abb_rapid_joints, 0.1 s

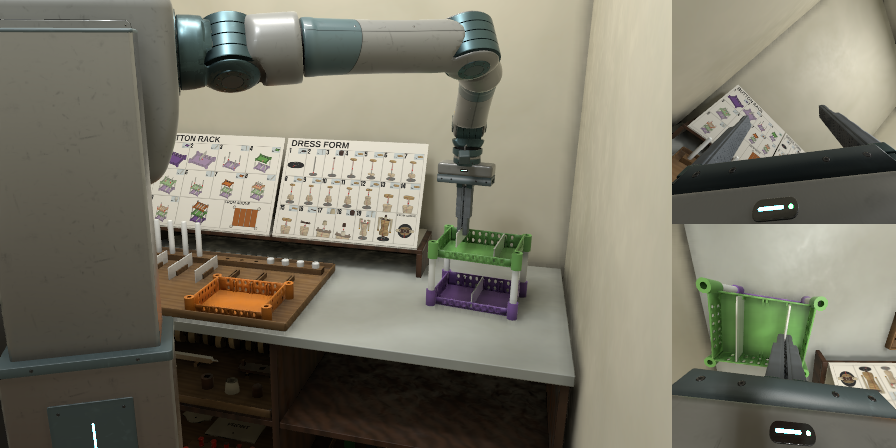R joints 53 96 -88 79 -78 57 17, 318 -804 179, 0 0 -100, 62 79 0, 2. L joints -8 21 -24 121 -19 9 93, 524 67 347, 74 -56 37, -57 -25 78, 128. Torso joints 831. Base. Camera -1023 -166 624, 93 -22 -28, -23 -97 0
T_ROB_R: MoveAbsJ [53.3,96.2,-87.7,78.7,-78.3,57.2,17.2], vmax, fine, tool0;
T_ROB_R: g_MoveTo 1.9;
T_ROB_L: MoveAbsJ [-8.3,20.8,-23.6,121.3,-18.6,9.0,93.0], vmax, fine, tool0;
T_ROB_L: g_MoveTo 128.0;
Set_torso [831.0];
Set_base [0.0,0.0,0.0];

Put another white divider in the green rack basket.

T_ROB_R: MoveAbsJ [52.7,95.3,-88.4,77.7,-77.7,56.2,16.7], vmax, fine, tool0;
T_ROB_R: g_MoveTo 0.0;
Set_base [0.0,-0.1,0.0];
